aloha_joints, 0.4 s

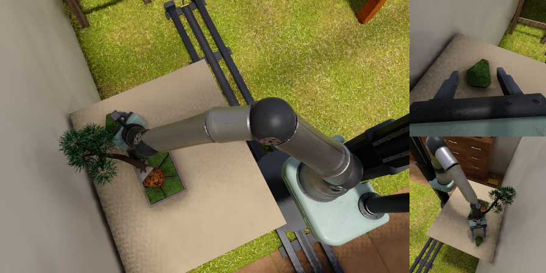R joints 39 37 11 95 90 -27 105, 601 -429 60, 39 -66 -64, -86 -51 0, 69. Torso joints 406. Base. Camera 454 -30 1041, -10 -24 -97, -91 41 0
[0.678, 0.652, 0.195, 1.661, 1.563, -0.465, 1.826, 0.63, 0.406, 0.000, 0.000, 0.000]

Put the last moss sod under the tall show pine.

[0.686, 0.728, 0.185, 1.586, 1.551, -0.444, 1.823, 0.63, 0.406, 0.000, 0.000, 0.000]
